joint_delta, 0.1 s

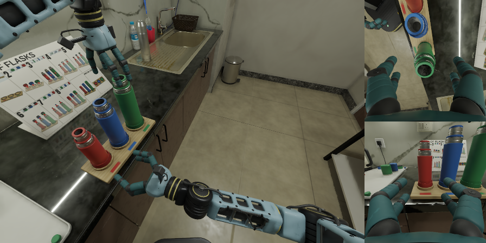R joints 20 28 -74 121 -33 -16 150, 340 153 937, 43 90 0, 90 -43 0, 69, tips 19 -42 131, 19 43 132, -19 42 131, -19 -43 132. L joints 116 28 -99 59 -72 105 84, 567 211 1125, 0 0 -100, 61 79 0, 108, tips 19 62 131, 19 -63 131, -19 -62 131, -19 62 131. Torso joints 668. Base. Camera 133 -2 1367, 68 -2 -74, -3 -100 0

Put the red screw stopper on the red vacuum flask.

R500500500500500500500499t500500500i500500500m500501500r500500500 L500500500500500500500503t500504500i500496500m500496499r500504499 B500500500
